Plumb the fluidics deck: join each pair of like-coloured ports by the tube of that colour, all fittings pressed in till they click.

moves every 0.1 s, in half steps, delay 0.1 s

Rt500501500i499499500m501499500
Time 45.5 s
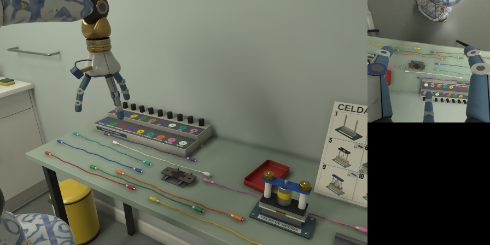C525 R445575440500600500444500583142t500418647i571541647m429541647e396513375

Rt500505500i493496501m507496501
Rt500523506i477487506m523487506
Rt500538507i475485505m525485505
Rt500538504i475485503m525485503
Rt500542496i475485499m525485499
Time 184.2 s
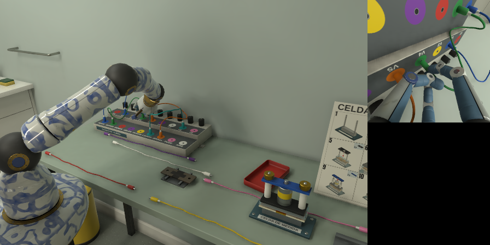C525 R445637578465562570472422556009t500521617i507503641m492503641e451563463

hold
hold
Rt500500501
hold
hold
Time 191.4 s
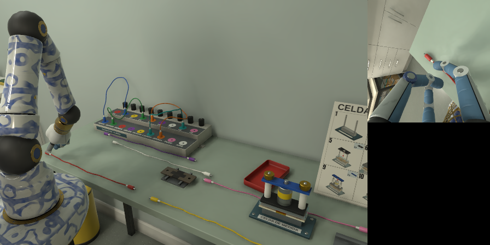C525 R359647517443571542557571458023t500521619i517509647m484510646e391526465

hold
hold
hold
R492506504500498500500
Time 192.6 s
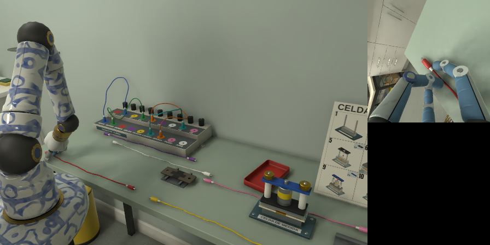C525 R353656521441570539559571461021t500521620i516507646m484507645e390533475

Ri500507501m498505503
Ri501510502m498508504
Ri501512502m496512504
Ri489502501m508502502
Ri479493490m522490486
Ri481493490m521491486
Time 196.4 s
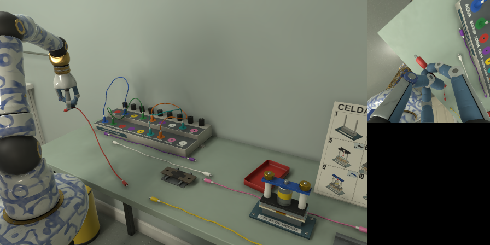C525 R382613542507600500600493496009t500522617i509500642m494496639e375526464

R582502563501470450500
R582506563503470450500
R584510562508468450500
R583520559511468450500
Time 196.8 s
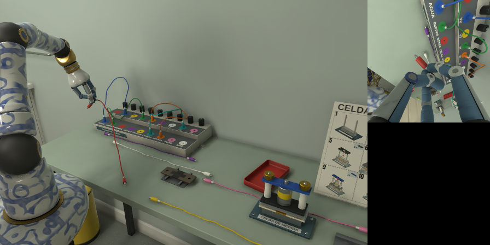C525 R401613556541591508589458516009t500522617i509500642m494496639e371533472

R583534553513470450500
R572550548515470454500
R560560536514472458500
R543560523513478467500
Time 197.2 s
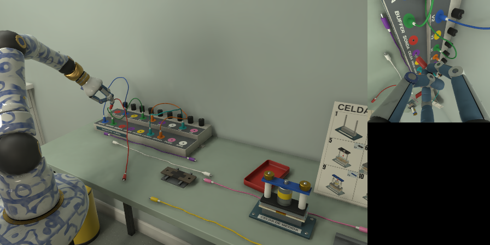C525 R418622566565571527566430527009t500522617i509500642m494496639e364540478

R529556512510484477500
R516540505
R510524500501496496500
R504512501
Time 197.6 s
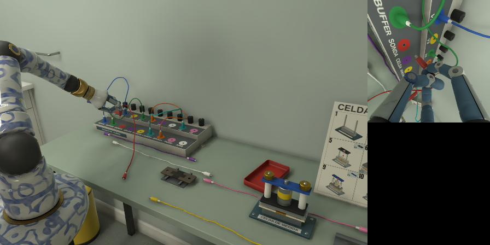C525 R423630568569563535556422528009t500522617i508500642m494496639e358547481

hold
hold
hold
hold
R500510497
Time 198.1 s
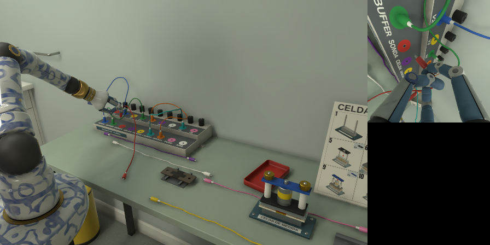C525 R423631569569563535556422529009t500522617i508500642m494496639e358547481

R498522496
R497534498
R498540499
R501534498
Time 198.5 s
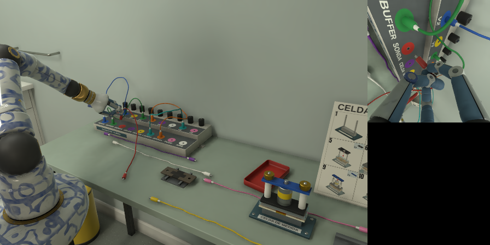C525 R422636568569563535556422529009t500522617i508500642m494496639e356551483

R504524498
R504514498
R503508500
R502504501
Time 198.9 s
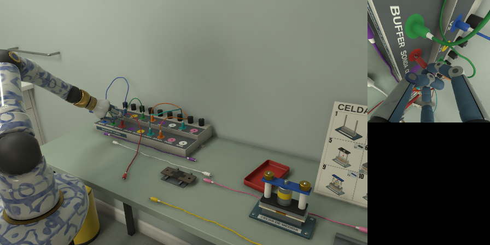C525 R423641568569563535556422529009t500522617i508500642m494496639e355553484

R500502500
hold
hold
R493502502
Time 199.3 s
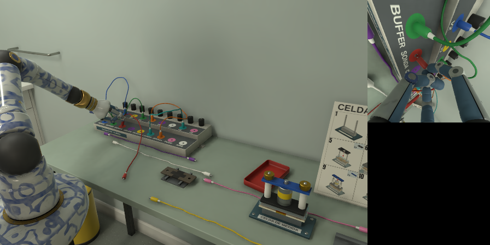C525 R423641568569563535556422528009t500522617i508501642m494497639e355554484

R488502506
R485502506
R485502506
R489502504
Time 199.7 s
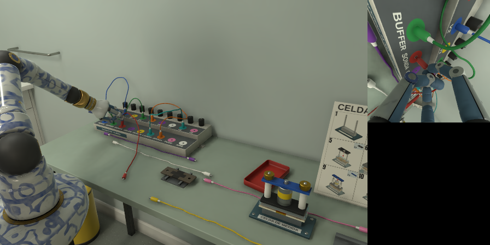C525 R421641569570563535556422528008t500522617i508502642m494499640e354554484

hold
hold
hold
hold
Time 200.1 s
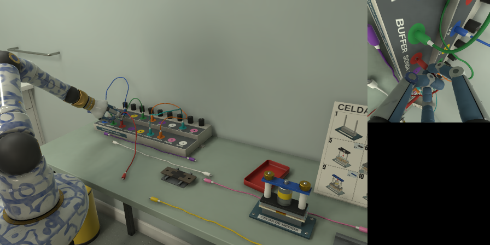C525 R420641569570563535556422528008t500522617i508502642m494499640e354554484

hold
hold
hold
hold
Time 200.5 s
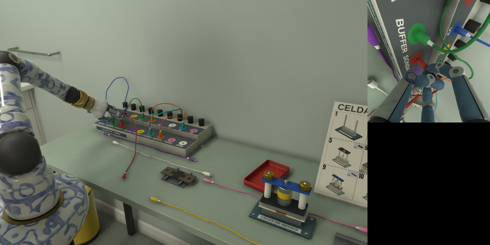C525 R420641569570563535556422528008t500522617i508502642m494499640e354554484

R494508501
R491516498
R490522497
R491524498
